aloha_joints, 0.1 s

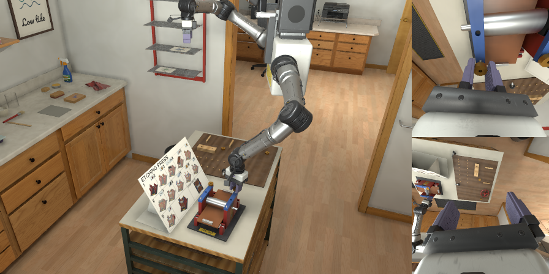R joints 122 21 -99 79 -62 98 -123, 544 -87 700, 0 0 -100, 0 -100 0, 94. L joints -19 87 -30 105 69 -44 77, 264 544 167, 0 0 -100, 80 -60 0, 24. Torso joints 748. Base. Camera 345 1841 1195, 4 -86 -50, -100 -5 1
[-0.334, 1.516, -0.532, 1.832, 1.207, -0.760, 1.347, 0.26, 2.124, 0.372, -1.733, 1.382, -1.075, 1.714, -2.138, 1.00, 0.748, 0.000, 0.000, 0.000]

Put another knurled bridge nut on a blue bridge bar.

[-0.337, 1.508, -0.532, 1.829, 1.189, -0.753, 1.347, 0.00, 2.124, 0.373, -1.733, 1.382, -1.075, 1.714, -2.138, 1.00, 0.748, 0.000, 0.000, 0.000]
